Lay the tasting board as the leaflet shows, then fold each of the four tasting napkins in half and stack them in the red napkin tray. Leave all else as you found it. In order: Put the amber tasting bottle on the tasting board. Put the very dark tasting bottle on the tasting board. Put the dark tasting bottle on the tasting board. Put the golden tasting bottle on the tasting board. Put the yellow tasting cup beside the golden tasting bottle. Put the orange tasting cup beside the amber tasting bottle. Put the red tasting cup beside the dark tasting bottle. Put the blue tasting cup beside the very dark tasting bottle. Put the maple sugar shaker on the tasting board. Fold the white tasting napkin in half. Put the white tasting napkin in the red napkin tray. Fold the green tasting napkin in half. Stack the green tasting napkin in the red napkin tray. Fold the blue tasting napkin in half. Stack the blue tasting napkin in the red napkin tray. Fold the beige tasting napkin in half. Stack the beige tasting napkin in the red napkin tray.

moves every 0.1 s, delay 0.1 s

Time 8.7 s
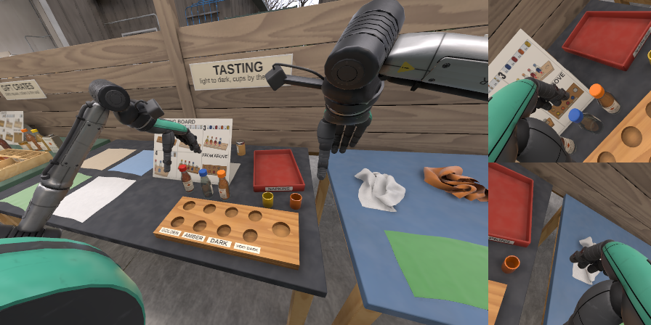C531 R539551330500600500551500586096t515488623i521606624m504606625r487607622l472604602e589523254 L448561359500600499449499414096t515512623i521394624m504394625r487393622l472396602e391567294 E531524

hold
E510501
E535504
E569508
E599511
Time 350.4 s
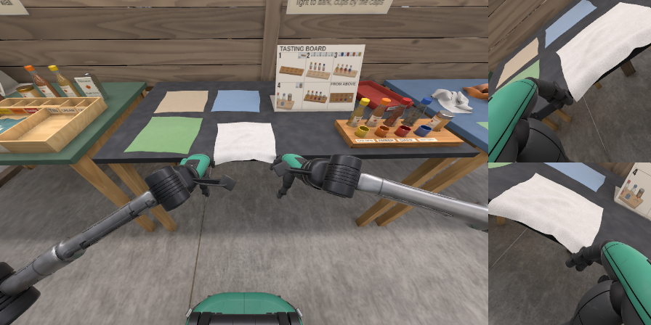C547 R525604328474596509496490599079t515502625i524594626m506598625r490540566l479540559e615560260 L471606331504597525500525403079t515499624i523408625m506403625r490460566l479461560e396588255 E500538

R515496506i500489500m500488500 L504503512516500501500t500493500i500505500m500512500
R515496505t500506500i500489500m500489500 L504504512515500501500t500494500i500505500m500505500
R515496505501500499500i500495500m500495500 L504504512515499500500m500505500
R513496504i500497500m500496500 L503506511516500500500i500502500m500501500
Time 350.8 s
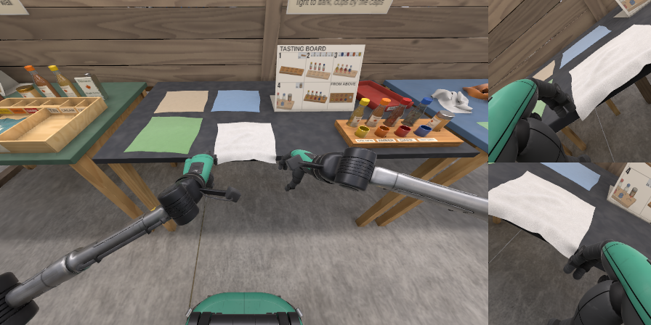C547 R531602330475596509496490599057t515511625i524582626m506583626r490540566l479540559e618556257 L473607337503589546500546411056t515488624i523418625m506417625r490460566l479461560e397590251 E500538

R511497504t500499500i500499500m500499500 L501508509516500500500t501490499i500505500m500505500r500499498l500499498e501504491
R510497504t500504499i500496499m500496499r500500499 L500509508516500500500t500499500i500501500m500501500r500499500l500499500e502504492
R510497503t500501500i500499500m500499500r499500500 L500509509516500500500t500493500i500504500m500504500r500500499l500500499
R511498503t500504500i500498500m500498500r500500499 L501510509516500500500t499505500i500498500m500500501r500500501l501500501
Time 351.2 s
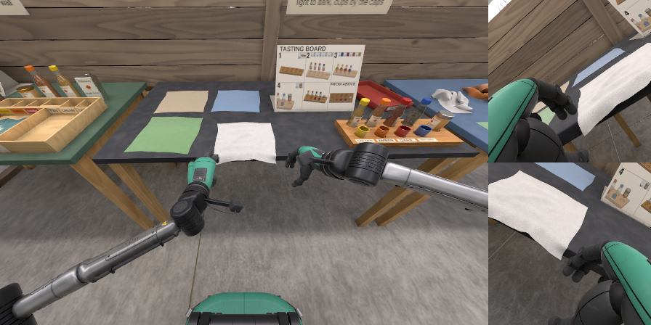C547 R536601332476596510496489599052t515513625i524579625m506579625r490540566l479540559e620554254 L473610342503576565500565424045t516481624i523422625m506421625r490459565l478461559e398593248 E500538

R511498504t499500500i500501500m500501500r500500501 L501510508516500500500t500504500
R511497504i500501500r501500500 L500510508516500500500m500499500r500500501
R510497503t500499500 L500510509515500500500
R510497503 L500510509515500500500
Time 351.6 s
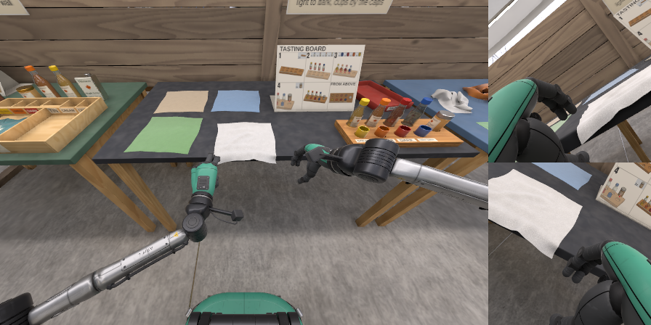C547 R541600334476597510496489599049t515515624i524579625m506579625r490540566l479540559e621551252 L474614346503559581500581441049t515485624i523421625m506421626r490459566l479461560e401596245 E500538

R510498503r499500500 L501509509515500500500
R507499502 L501505505510500500500
hold
R500499500
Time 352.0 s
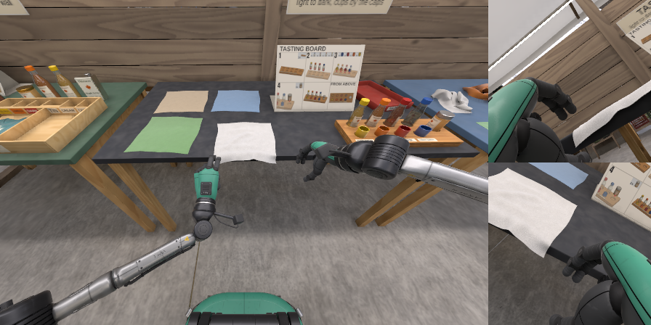C547 R545599335476596510496489599050t515514624i524579625m506579625r490540566l479540559e622550249 L474617350503542591500591458050t515486624i523421625m506421625r490459566l479461560e406598247 E500538

hold
hold
hold
R499500500
R497500499499501502500 L500500500
